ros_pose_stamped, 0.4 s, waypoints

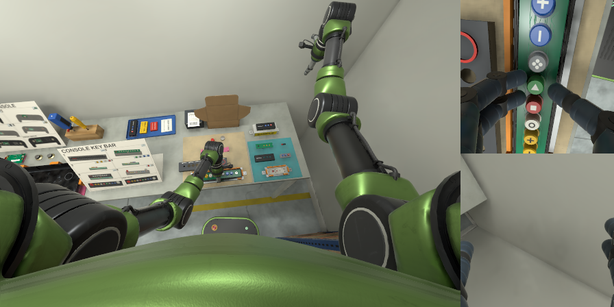R 859 -358 488, 70 -12 -71, 70 -12 71, 126, tips 0 -75 146, 12 74 147, -12 74 147. L 420 76 47, 8 -1 -100, -99 -13 -8, 21, tips 0 19 145, 12 -19 146, -12 -18 146. Camera 97 0 1015, 43 1 -90, 2 -100 0
right_pose: {position: {x: 0.8585, y: -0.3577, z: 0.4881}, orientation: {x: 0.707, y: 0.594, z: 0.247, w: 0.293}}
right_gripper: {position: 0.1261}
right_thumb: {thumb_x: 0.0000, thumb_y: -0.0749, thumb_z: 0.1456}
right_index: {index_x: 0.0115, index_y: 0.0737, index_z: 0.1467}
right_middle: {middle_x: -0.0115, middle_y: 0.0737, middle_z: 0.1467}
left_pose: {position: {x: 0.4196, y: 0.0757, z: 0.0465}, orientation: {x: -0.750, y: 0.661, z: -0.033, w: 0.025}}
left_gripper: {position: 0.0207}
left_thumb: {thumb_x: 0.0000, thumb_y: 0.0192, thumb_z: 0.1446}
left_index: {index_x: 0.0115, index_y: -0.0188, index_z: 0.1463}
left_middle: {middle_x: -0.0115, middle_y: -0.0182, middle_z: 0.1462}

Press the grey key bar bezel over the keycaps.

right_pose: {position: {x: 0.8587, y: -0.3576, z: 0.4873}, orientation: {x: 0.706, y: 0.593, z: 0.250, w: 0.296}}
right_thumb: {thumb_x: 0.0000, thumb_y: -0.0748, thumb_z: 0.1456}
right_index: {index_x: 0.0115, index_y: 0.0736, index_z: 0.1468}
right_middle: {middle_x: -0.0115, middle_y: 0.0736, middle_z: 0.1468}
left_pose: {position: {x: 0.4705, y: 0.0954, z: 0.0929}, orientation: {x: -0.750, y: 0.654, z: -0.089, w: 0.048}}
left_gripper: {position: 0.0676}
left_thumb: {thumb_x: 0.0000, thumb_y: 0.0427, thumb_z: 0.1456}
left_index: {index_x: 0.0115, index_y: -0.0419, index_z: 0.1466}
left_middle: {middle_x: -0.0115, middle_y: -0.0417, middle_z: 0.1464}
